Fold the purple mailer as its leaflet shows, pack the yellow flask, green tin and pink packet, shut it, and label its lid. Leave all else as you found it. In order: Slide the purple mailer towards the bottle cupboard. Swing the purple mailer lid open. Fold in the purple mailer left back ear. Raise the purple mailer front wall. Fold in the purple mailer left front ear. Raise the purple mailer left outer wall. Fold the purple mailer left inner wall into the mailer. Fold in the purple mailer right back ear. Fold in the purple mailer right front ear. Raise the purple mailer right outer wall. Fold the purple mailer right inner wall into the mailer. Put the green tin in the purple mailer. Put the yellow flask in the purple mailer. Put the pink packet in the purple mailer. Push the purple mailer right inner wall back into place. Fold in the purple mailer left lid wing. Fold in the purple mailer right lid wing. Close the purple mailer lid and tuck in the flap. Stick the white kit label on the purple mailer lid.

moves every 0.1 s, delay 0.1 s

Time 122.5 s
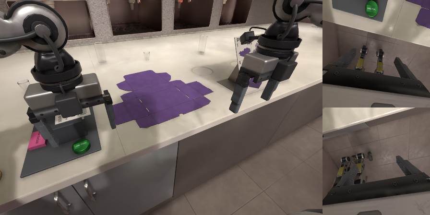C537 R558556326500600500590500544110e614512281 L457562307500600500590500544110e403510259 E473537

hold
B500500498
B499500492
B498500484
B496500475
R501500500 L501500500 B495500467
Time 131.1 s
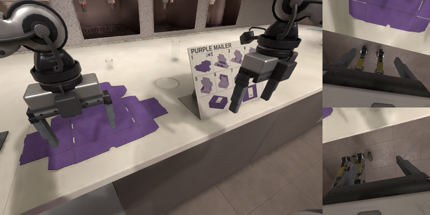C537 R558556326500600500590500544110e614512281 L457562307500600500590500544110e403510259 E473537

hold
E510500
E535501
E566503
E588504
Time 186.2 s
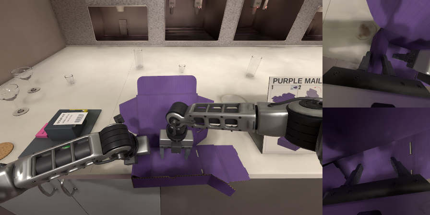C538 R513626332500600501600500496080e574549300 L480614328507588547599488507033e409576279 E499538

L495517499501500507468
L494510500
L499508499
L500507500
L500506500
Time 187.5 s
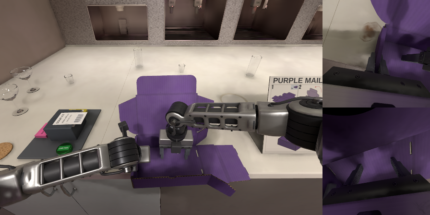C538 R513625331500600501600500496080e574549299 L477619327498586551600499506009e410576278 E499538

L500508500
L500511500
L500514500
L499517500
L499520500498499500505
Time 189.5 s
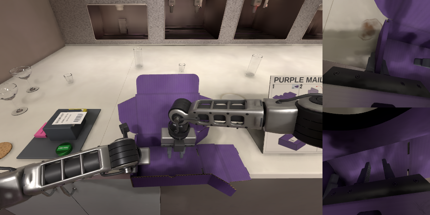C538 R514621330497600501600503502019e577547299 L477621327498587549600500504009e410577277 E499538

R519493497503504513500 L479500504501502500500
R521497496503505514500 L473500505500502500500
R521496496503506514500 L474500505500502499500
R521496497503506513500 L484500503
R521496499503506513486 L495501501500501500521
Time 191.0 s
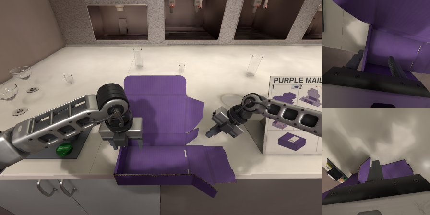C538 R549618353449585513575552458000e605552280 L475601325500599514600500500072e409563286 E499538

R479503534499504505500 L528536507491500500500
R470502529500501505500 L518544506494500500500
R469501515500500508500 L509544504
R472500502500500512500 L503538502499500499500
R478501490500500514500 L501529500
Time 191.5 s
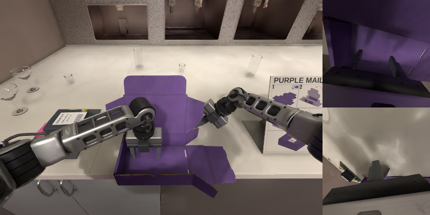C538 R537619366438578514565560454000e587557291 L487621328500600500600500500076e425568290 E499538

R482499487500501514500 L500522500
R490499491500501509500 L500514500
R496501497500500504500
hold
hold
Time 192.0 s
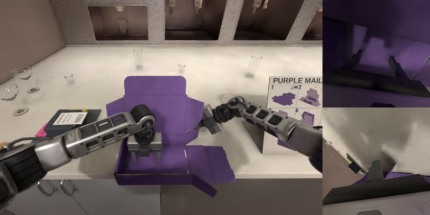C538 R531619363427566514554570454000e589562288 L487626329500600501600500501076e426571290 E499538

R501501502
hold
R503500495500500501500
R507498483500501503500
R512498475500501504500
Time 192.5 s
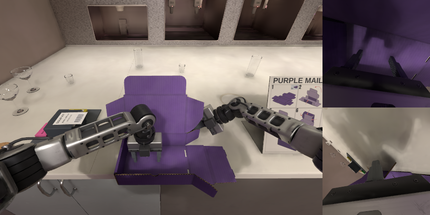C538 R532618361426566515554571454000e590562287 L487625329500600501600500501076e426570290 E499538

R515499475e530496479
R514500475502499499500
R510501474504497497500
R504502473507496493500
R498502475509497490500
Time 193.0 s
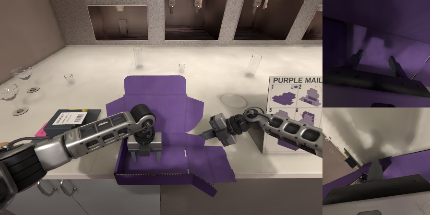C538 R538617346426565517555572458000e606560276 L487625329500600501600500501076e426570290 E499538

R492501477510498488500
R489501481511497487500
R487501485511496486500
R486501489510496486500
R484500493510496486500
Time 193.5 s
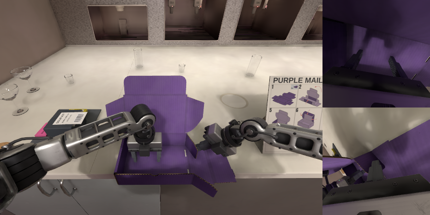C538 R533617335442577528573564476000e613553271 L487625329500600501600500501076e426570290 E499538

R482500496510496485500
R482500499510496485500
R483501501510495486500
R482501505511496488500
R480501509511497490500
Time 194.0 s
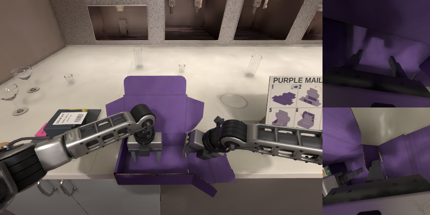C538 R523617333461583539589545493000e607554278 L487625329500600501600500501076e426570290 E499538

R479501514508498494500
R479501520504499497500
R484501518
R492501510
R507501497
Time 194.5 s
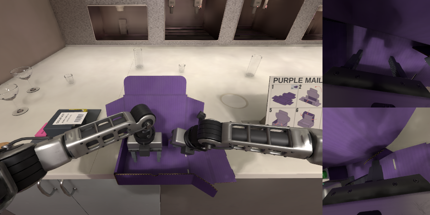C538 R514617340467582547593537499000e597557286 L487625329500600501600500501076e426570290 E499538

R522500482498499501500
R531501479494500504500
R528502487491502508500
R525502496490504511500
R526502497489504512500
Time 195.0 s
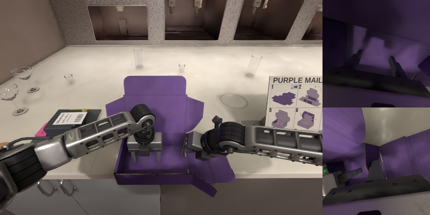C538 R525617333461583540589545494000e607554278 L487625329500600501600500501076e426570290 E499538

R531499491492501509500
R536496481498495503500
R535496471501491499500
R530498464502491498500
R521502459501494499500
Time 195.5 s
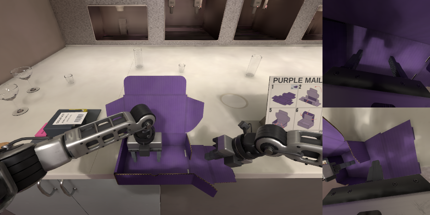C538 R542615322452582532586552496000e619547263 L487625329500600501600500501076e426570290 E499538

R511506455500496500500
R504508453
R501508452499498501500
R495507454498497503500
R485507458496496505500
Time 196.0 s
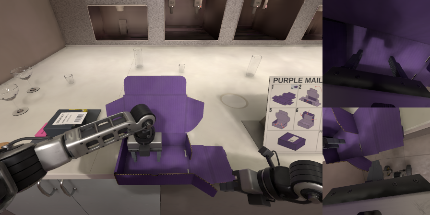C538 R546617297450581530585552502000e627542245 L487625329500600501600500501076e426570290 E499538

R474505474496496504500e497507508
R465502500498499499500e490519531
R469500514499501497500
R484500511
hold
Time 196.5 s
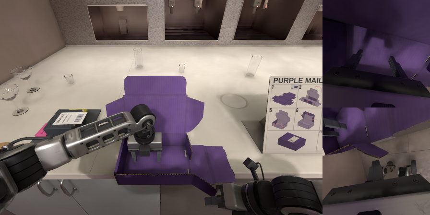C538 R532618290447581525584554502000e624547252 L487625328500600501600500501076e426570290 E499538

hold
hold
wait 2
R500502503
hold
hold
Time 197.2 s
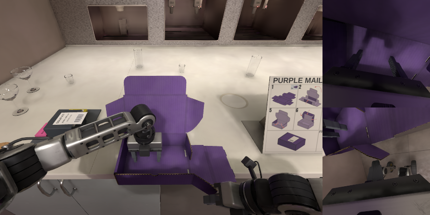C538 R532619291448581525584554502000e624548253 L487625329500600501600500501076e426570290 E499538

hold
R506500513503503497500
R511499525505506494500
R512498530505505495500
R510498530503503497500
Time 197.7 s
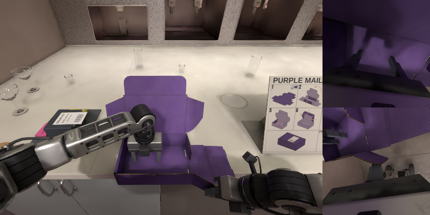C538 R535618297453582532587549500000e623548254 L487625329500600501600500501076e426570290 E499538

R506499529502502498500
R501499529
R495499528
R489499527
R482499523
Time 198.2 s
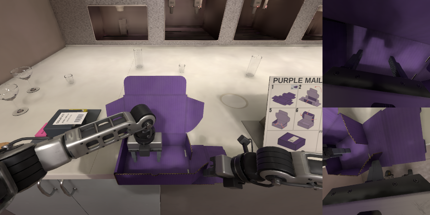C538 R536617312456583535588547499000e621549260 L487625329500600501600500501076e426570290 E499538

R477499518
R473500511e484507523
R472500504
R473500498
R474501492
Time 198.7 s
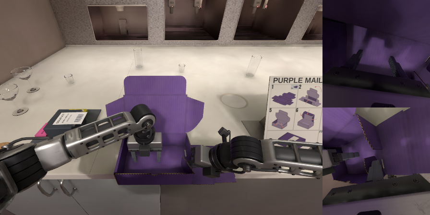C538 R523616318456583535588547499000e612553272 L487625329500600501600500501076e426570290 E499538

R477502485
R481503482
R490503488
R498502497
R512501510
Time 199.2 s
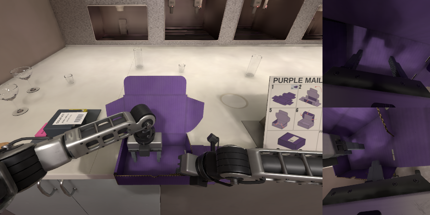C538 R514617312456583536588547500000e607559275 L487625328500600501600500500076e426570290 E499538

R526500522
R539500520499500500500
R543501507
R540499488496498501500
R533497473493497502500
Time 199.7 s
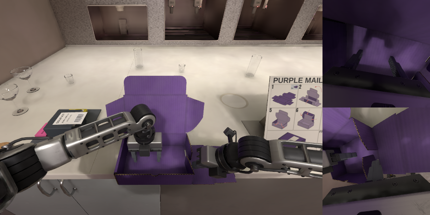C538 R530616316456583534588547499000e615552269 L487625329500600501600500500076e426570290 E499538

R529495466492496503500
R526496466492496502500
R516497480495497501500
R505500494
hold
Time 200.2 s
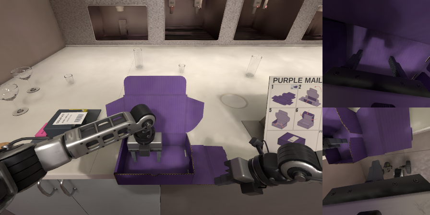C538 R542614302451584522586550499000e625543252 L487625329500600501600500500076e426570290 E499538

hold
R501508501504505504500
R501515501509510508500
R501517500510511510500
R500516500509509510500
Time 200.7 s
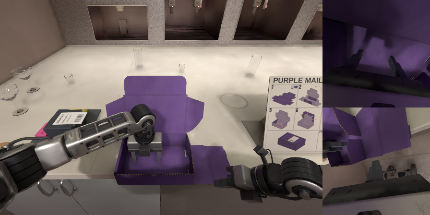C538 R542618301448578533582557496000e626544249 L487625329500600501600500500076e426570290 E499538

R500514501507507508500
R499511501505505505500
R497509502504504503500
R496508503503503503500e498518489
R498509503503503503500e497522482
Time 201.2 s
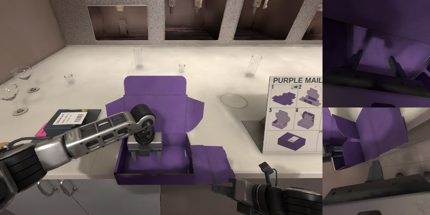C538 R541624301444568547575566495000e626549244 L487625329500600501600500500076e426570290 E499538

R499510503503503503500e496523479
R500509503503503503500e494523479
R499512508503504503500e491527480
R496516517504505504500e486534484
R495508519504505503500e488526491
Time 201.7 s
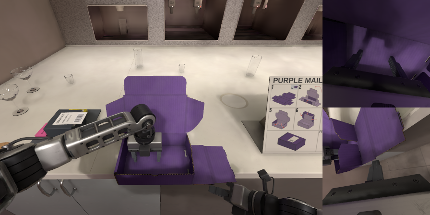C538 R541629304443561555571571495000e623561234 L487625329500600501600500500076e426571290 E499538

R498491514e496508497
R500478509500500501500e504492502
R500474506498498501500e507485505
R498475506497495502500e509480513
R495479506495492504500e509475523
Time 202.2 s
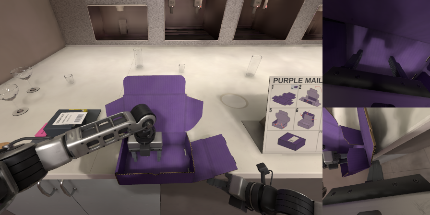C538 R540622308442559556568573494000e621565232 L487625329500600501600500502076e426571290 E499538

R494483506494490505500
R494487505494490505500
R495490505495491504500
R494491506495491505500
R494488509494490506500
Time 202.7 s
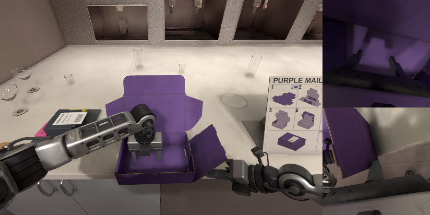C538 R537615310429559539563577498000e624554244 L487625329500600501600500502076e426570290 E499538

R495483513495490506500
R499480521497493505500
R503482528499497503518
R502488534
R498496536499500500510
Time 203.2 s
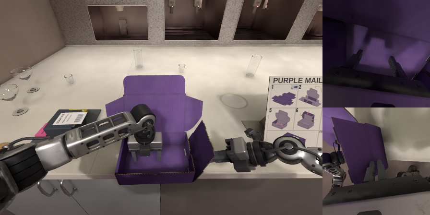C538 R537607320421555526557582500018e622557249 L487625329500600501600500502076e426570290 E499538

R493501530499500498500
R488502521499500496500
R484501511500500495500
R482500505499500495507
R482500501499499493500
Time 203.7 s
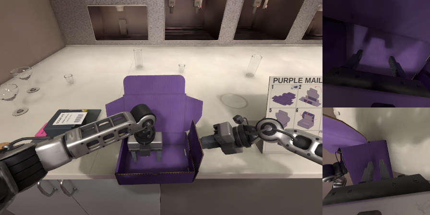C538 R531606331424560525562579500025e616561260 L487625329500600501600500502076e426570290 E499538

R482501501499498490510
R483503500499499486500
R484505500500500483511
R486508500501501482500
R490510500502502481507
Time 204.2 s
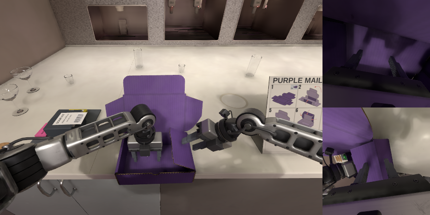C538 R523607331440576524579562500045e611560270 L487625329500600501600500502076e426571290 E499538

R493511500504503481500
R495512501505503482500
R496513501506503483500
R498513501508503483493
R499514501508502483500
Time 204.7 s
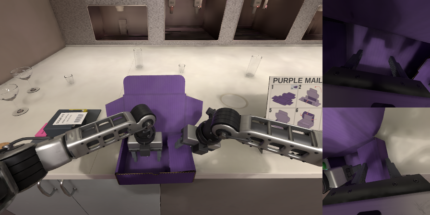C538 R521611331469589535594533500050e603560279 L487625329500600501600500502076e426571290 E499538

R499516501508502484490
R502520501509502484490
R502523500508500486493
R504522500504500490500
R505519499500500494468
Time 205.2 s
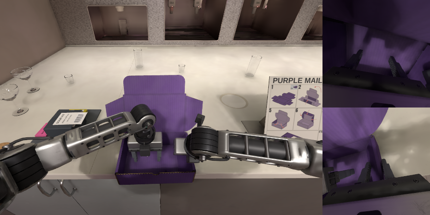C538 R523618332496586551600505500032e594563285 L487625329500600501600500502076e426571290 E499538

R506512500499500497500
R506510500
R507509499
R507508499
R506506499
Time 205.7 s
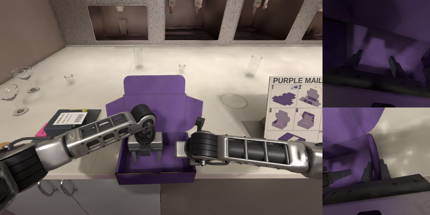C538 R524619332497585552600504500021e594564284 L487625329500600501600500502076e426570290 E499538

R505504499
R505503499
R504502499
hold
R502503499
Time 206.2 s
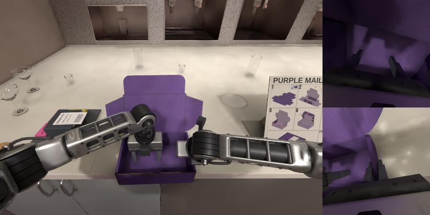C538 R525618332498586552600502500009e595563284 L487625329500600501600500502076e426570290 E499538

hold
hold
R500506499498501499497
R500509499
R500512499
R500515499498501500505
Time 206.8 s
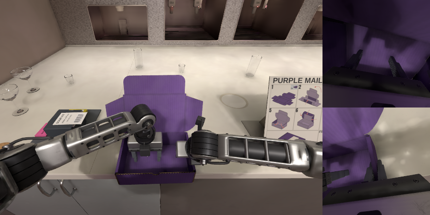C538 R525618332500586552600500500009e594563284 L487625329500600501600500502076e426571290 E499538

R500518499
R500520499498501500505
R500523499
R500523499
R500521499
